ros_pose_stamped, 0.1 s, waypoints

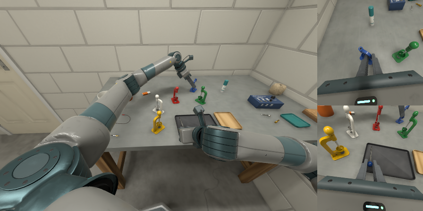R 473 119 873, 55 45 -70, 63 -78 0, 20. L 872 218 905, 41 -49 -77, -76 -65 0, 15. Camera 128 48 1286, 65 42 -63, 54 -84 0
right_pose: {position: {x: 0.4735, y: 0.1188, z: 0.8726}, orientation: {x: -0.870, y: -0.308, z: -0.363, w: 0.129}}
right_gripper: {position: 0.0202}
left_pose: {position: {x: 0.8716, y: 0.2183, z: 0.9049}, orientation: {x: 0.853, y: -0.395, z: 0.308, w: 0.143}}
left_gripper: {position: 0.0145}

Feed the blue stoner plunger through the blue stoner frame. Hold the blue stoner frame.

right_pose: {position: {x: 0.4733, y: 0.1187, z: 0.8881}, orientation: {x: -0.870, y: -0.308, z: -0.363, w: 0.129}}
right_gripper: {position: 0.0005}
left_pose: {position: {x: 0.8671, y: 0.2171, z: 0.9173}, orientation: {x: 0.852, y: -0.397, z: 0.311, w: 0.141}}
left_gripper: {position: 0.0002}
